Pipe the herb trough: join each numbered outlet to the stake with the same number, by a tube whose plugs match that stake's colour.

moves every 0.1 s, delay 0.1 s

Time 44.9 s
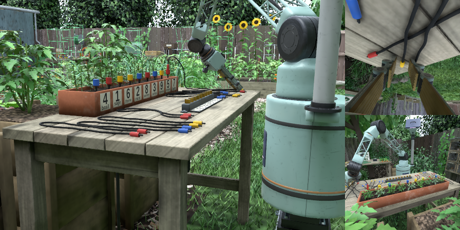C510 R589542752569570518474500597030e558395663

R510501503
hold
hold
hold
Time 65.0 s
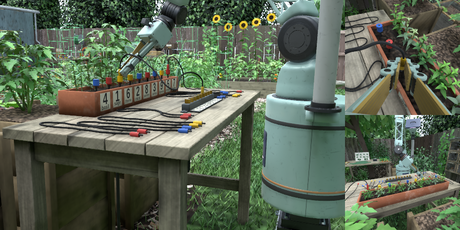C510 R451513610441571460444500583011e540351602

hold
R500500500
R502498502
R506493504
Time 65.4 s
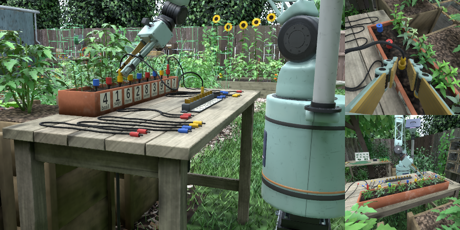C510 R451513610441570460444500583027e540350602

R512486508
R518479512
R525474517502502500500
R531472523505505500500
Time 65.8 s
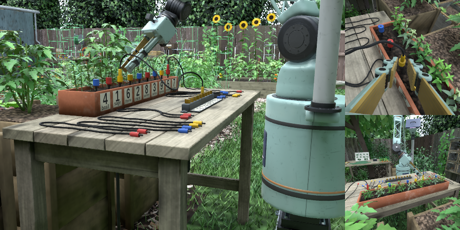C510 R458506615441571461445500583027e550345599

R536476527508508499531
R539484532510511497500
R541492534512512496500
R543499535513513495500
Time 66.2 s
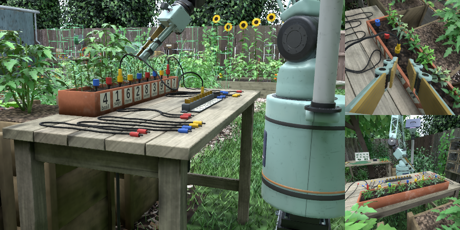C510 R471497626438574475454491588030e563337592

R543505536513514494500
R542508536513514492500
R541510536513514490500
R541511535513513489500
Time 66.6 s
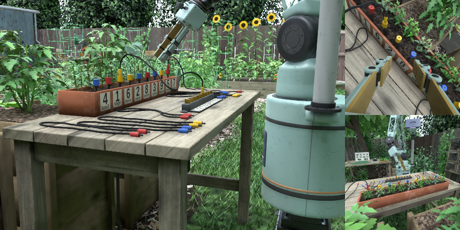C510 R490498641440580501471477593058e574332584

R542512536512513488500
R542513537511513486500
R541513536511513484500
R540512537510512483500
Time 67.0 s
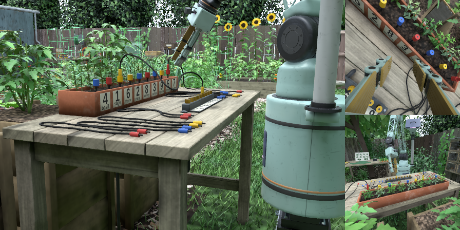C510 R508502657454585524484465592058e578331581

R541511536509511483500
R541510538508511482500
R540509538507511481500
R539508539505511481500
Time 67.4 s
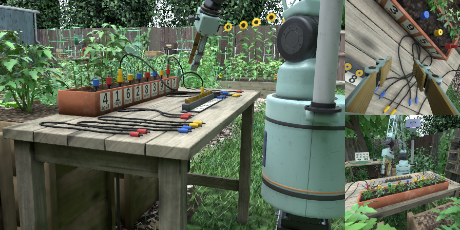C510 R527508676482589541489457589058e574333587

R539508539503512482500
R538507539502512482500
R538507540500512482500
R538508540498513482500
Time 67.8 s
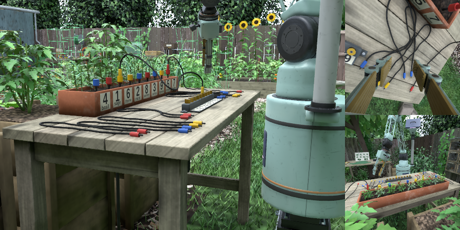C510 R542511690506590544492457590058e569337596

R537509540496513483500
R536509540495513484500
R537509540494512485500
R536511539493512485500
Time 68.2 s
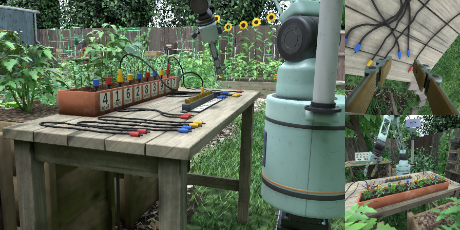C510 R558514708533588533500465594058e564348614

R535513537492512486500
R533515535491511487500
R532517531490511488500
R528520527489511489500
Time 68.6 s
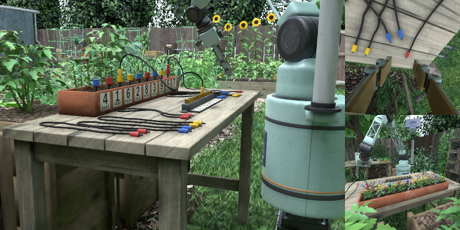C510 R575519726555583510513480597058e561370642

R524523520489510490500
R519524513489510490500
R514524507490508492500
R509522503492506493500
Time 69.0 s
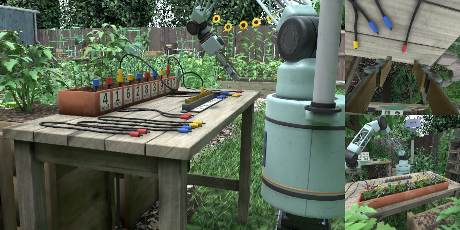C510 R584527733563576488526494596058e561387658

R505515500495504495500
R501508500
hold
R499501499
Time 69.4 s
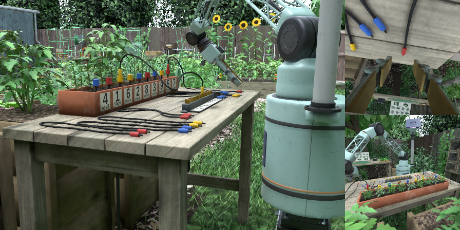C510 R587534734567571476533501594058e560400667

hold
hold
R500507501500500500469
R500515501
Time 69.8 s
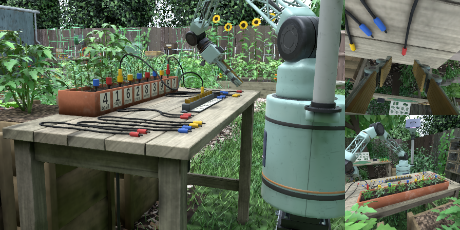C510 R587534734567571477532500595058e559400667

R500519500
R500515500
R500511500
R500507500
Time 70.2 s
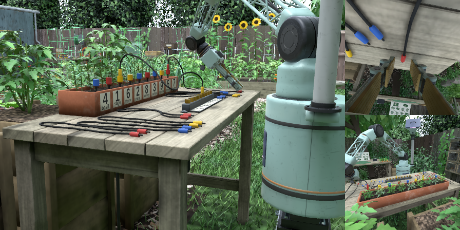C510 R587541734567570477533500595035e559404669

R500504500
hold
R500501500500501500490
R500501500500501500490
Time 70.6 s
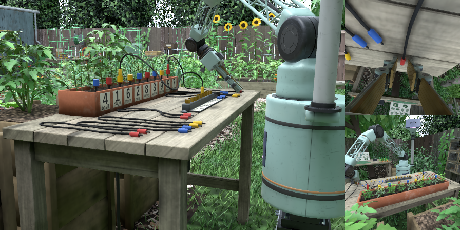C510 R587542734567570477533500595027e558405669

R500501500500500501473
hold
hold
hold
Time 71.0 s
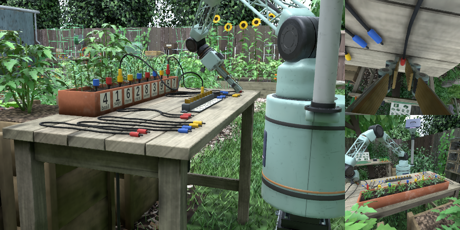C510 R587542734567571477533500594012e559405669

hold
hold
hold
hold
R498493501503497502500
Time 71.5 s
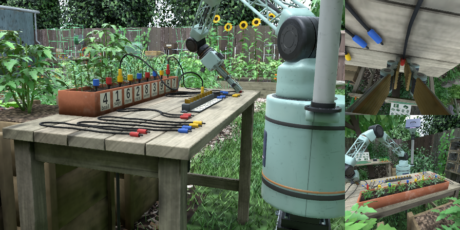C510 R587542734566571476533500594011e559405670

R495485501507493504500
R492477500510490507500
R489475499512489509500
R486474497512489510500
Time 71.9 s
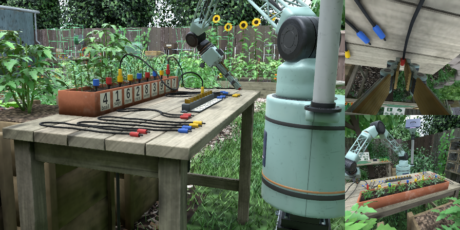C510 R584536735564577492522492597012e560387658

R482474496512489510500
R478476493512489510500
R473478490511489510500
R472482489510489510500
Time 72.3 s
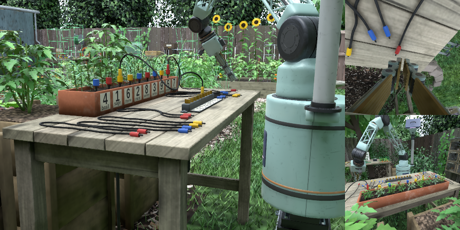C510 R577526733554583515509477597000e561371644

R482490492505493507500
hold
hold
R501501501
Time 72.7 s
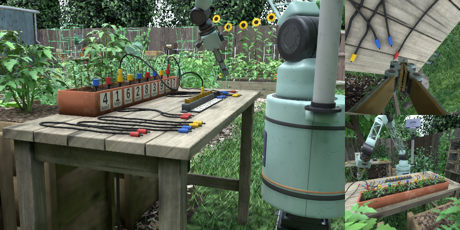C510 R569522729544586528501468595000e563361633

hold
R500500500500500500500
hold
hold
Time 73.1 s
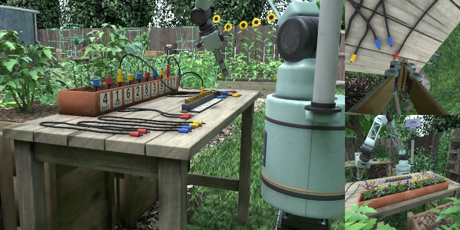C510 R570521729543586527502469595000e563361633

hold
hold
R502503501498504497540
R504507503495509494540
R505510505493511493540
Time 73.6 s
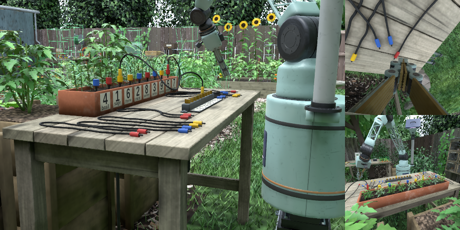C510 R570522730546585524505471595003e561365637

R507510505492512492540
R508511506491512492535
R508513507490512492500
R508512506490512492500
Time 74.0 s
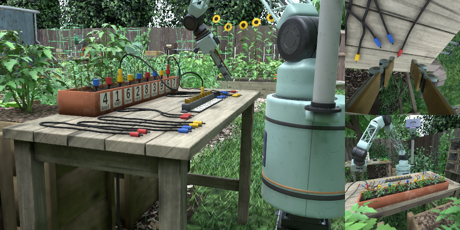C510 R572526732557582507517480597052e558376647

R507513506489512492500
R508512505490511493500
R508511505491509495500
R507508504493507496500
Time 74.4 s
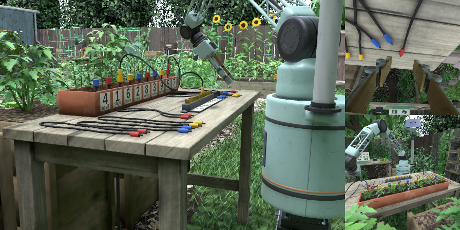C510 R575531734563576483533493594058e555395661

R505507504494505497500
R503504502
hold
R501500499500500499500
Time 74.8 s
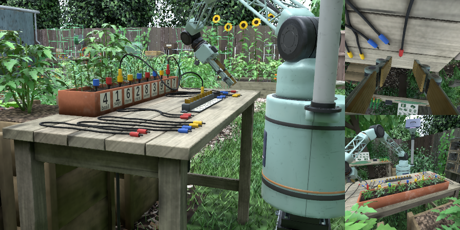C510 R578534736564571471541501591058e556406669

hold
hold
R501507497500501500469
R502515494
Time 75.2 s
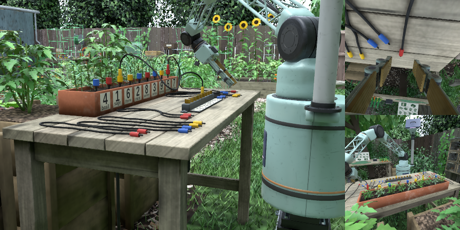C510 R578534735564571471541500591058e556407669

R502518495500502500500
R501515497
R501512499500501500500
R500507499
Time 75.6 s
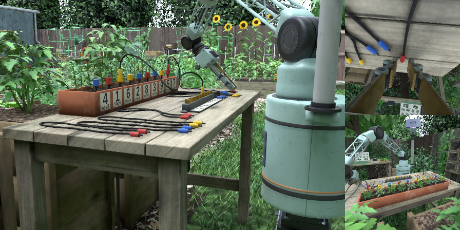C510 R579541734564570469543500590027e556410671

R500503500
hold
R500501500501500500473
hold
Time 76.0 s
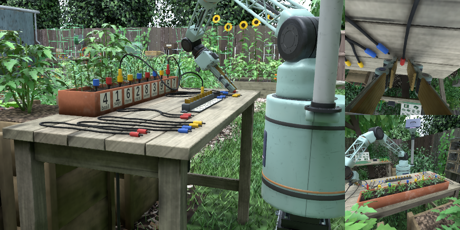C510 R579542733564570469543500590027e556410671

hold
hold
hold
hold
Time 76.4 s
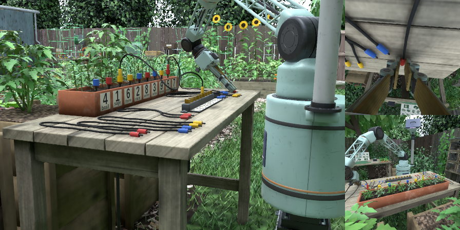C510 R579542733564571470543499590012e555410671

hold
hold
R498494500502497501500
R496487500506494502500
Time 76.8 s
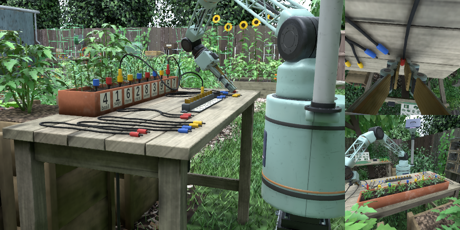C510 R579542733564571470543499590011e555410671

R494480500509491504500
R492478500511488505500
R488475498512487506500
R485475496513487506500
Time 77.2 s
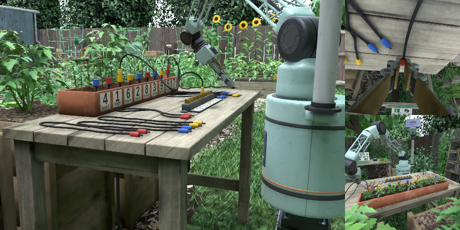C510 R576535734564576487531490594011e555395661

R481476494512487507500
R478478492511487508500
R475480489511488508500
R473483487511488509500
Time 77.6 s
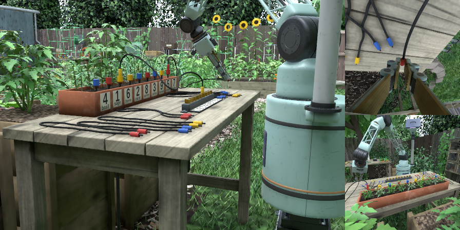C510 R568525731557581514513474596011e555373643

R471485484509487510500
R470487482508486511500
R470489480506487512500
R471491477505486513500
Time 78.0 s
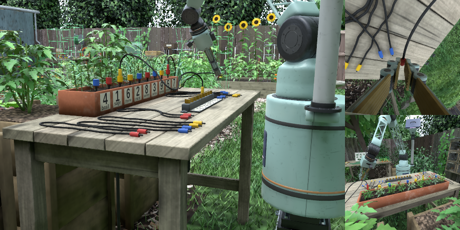C510 R554518723538584540497458591011e557355621

R472492474503486514500
R474493471501486514500
R476495469498486514500
R479497466496487515500
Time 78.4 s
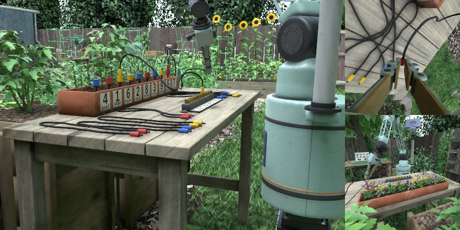C510 R542515711513586550487452587011e564344608

R484498464495488515500
R488500464494489514500
R491502461492489514500
R494504458491489515500
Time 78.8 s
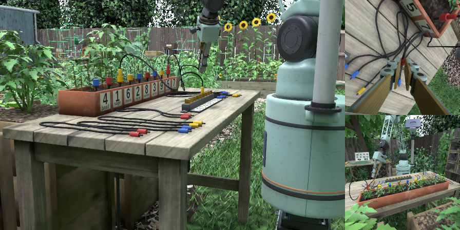C510 R535513697490588546482453586011e571339601

R497505456490489515500
R500507454489489514500
R502505457488488513500
R505504458488487511500
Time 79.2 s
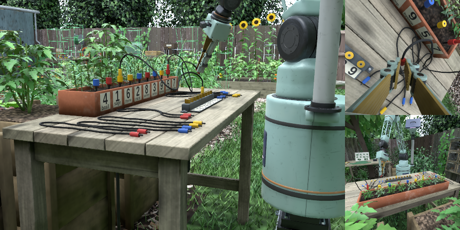C510 R533513675463588529476461589011e584335596

R507504460487487510500
R508504463486487509500
R508505467485487508500
R508507471485486507500
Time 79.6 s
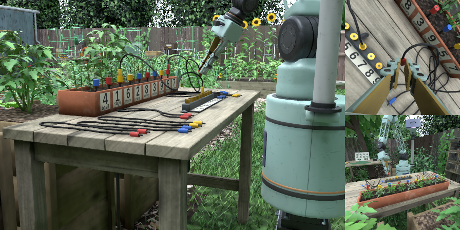C510 R535514659449586509466470589011e589336600

R508510476485486505500
R507512481485487504500
R505516487485488504500
R504520493486488504500
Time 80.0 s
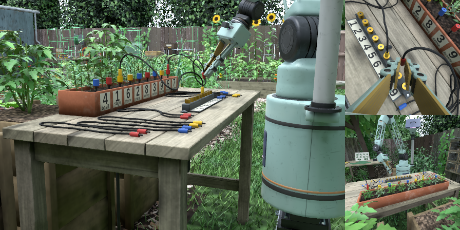C510 R538517646443580481451486586011e593342613

R502521499488489503500
R500519502490491502500
R500513502494495501500
R500506502
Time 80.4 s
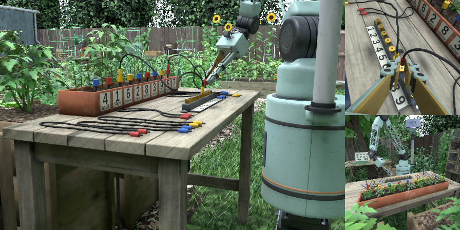C510 R539525644445572457438499578011e591356634

hold
hold
hold
hold
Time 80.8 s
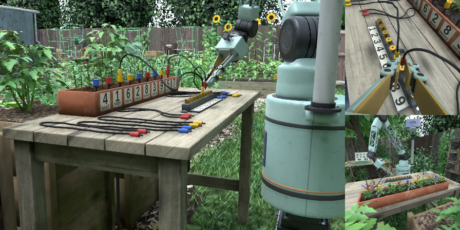C510 R539526644445571455437500578011e591358636

hold
R499500501
hold
hold
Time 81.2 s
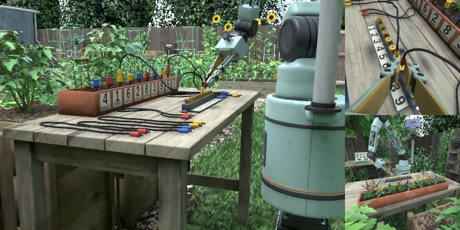C510 R539526644445571455437500578011e591358636

hold
R500503500
R500506500
R500507500
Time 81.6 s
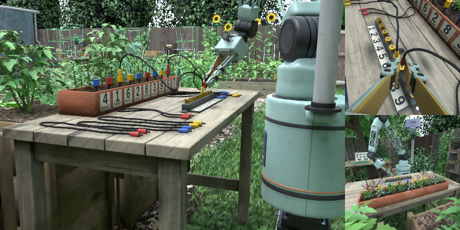C510 R539527644445571455437500578011e591358636

R500507500
R500506500
R500505500501500499500
hold
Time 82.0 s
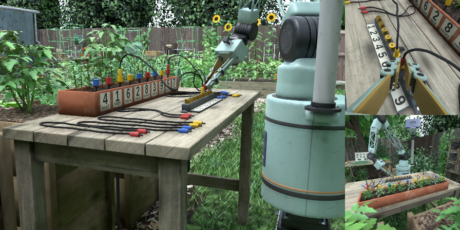C510 R539529645445570455437500578011e591360639

hold
hold
R500506500
R500510500
R499514500501500498500
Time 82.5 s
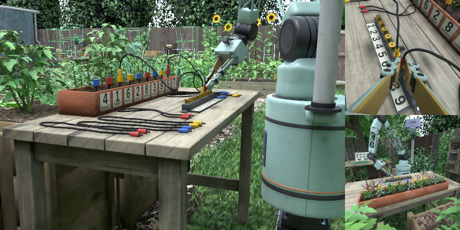C510 R539530644445571456437500578011e590360639

R498518499502500497500
R498515499
hold
R499512499
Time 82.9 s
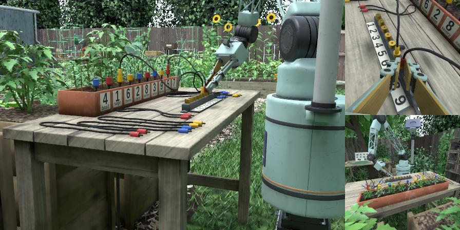C510 R539532644444570455437500578011e591362642

hold
R499511499
R499507500502500497500
R500502500501500498500
R500500500
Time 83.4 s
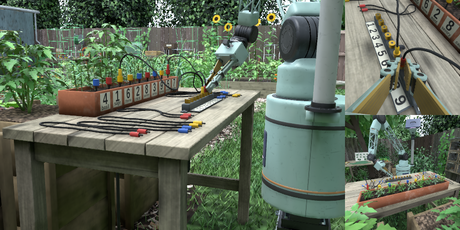C510 R539532644445570455437500578011e591362641

R500499500
R500499501500500500500
hold
hold
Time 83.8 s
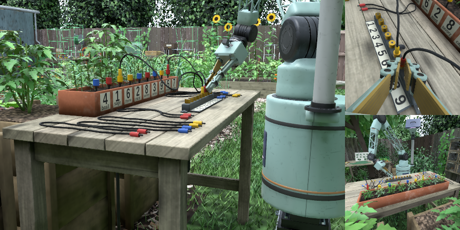C510 R539532645445571455437500577011e590362641

R500499500500500500516
hold
hold
hold
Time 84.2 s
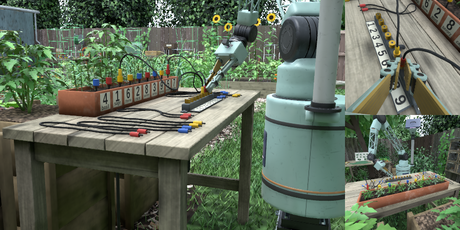C510 R539532644446571455437500577020e590362641

hold
hold
R501500501
R504496503
R508490507
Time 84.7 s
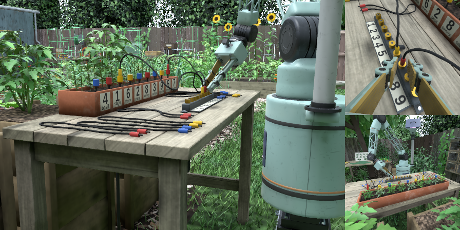C510 R539532645445571455437500577027e590362641

R514481511
R519475515501500500500
R518472516505502499500
R515471516509504498531
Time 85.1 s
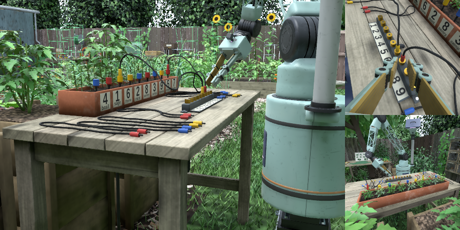C510 R546523650445572457437499578027e597355633

R512472516513506497500
R511476518515508496500
R509482519516509495500
R508488522517509495500
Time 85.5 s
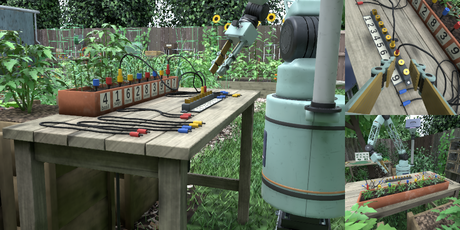C510 R550512657445579474444488582046e600344617

R507494524517508495500
R507498525516508494500
R506502526515509492500
R506504527515510490500
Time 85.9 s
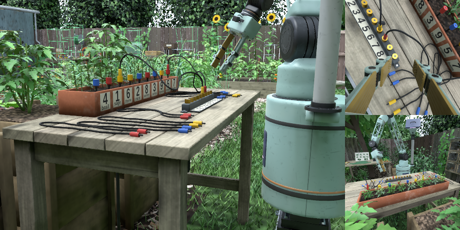C510 R554509669450587504454470583058e599336601

R506506530515509488500
R506506530514508487500
R507506531513508486500
R507507531512508485500
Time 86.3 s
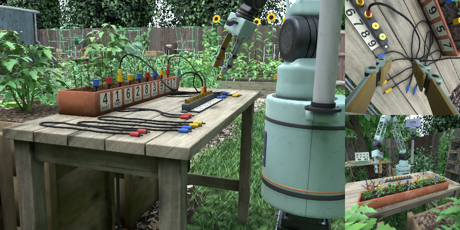C510 R557511681467590527458460582058e593334598

R507507532511507483500
R507507532510506482500
R506505532509506482500
R505506531507507482500
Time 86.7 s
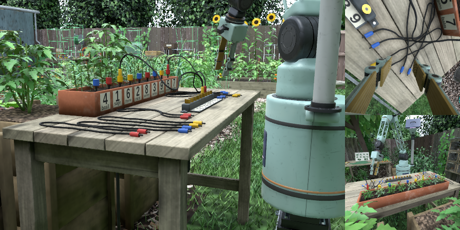C510 R561515695491590542456459580058e583338603

R504508527505508482500
R503511525503509481500
R502512523502510481500
R502514520500510482500
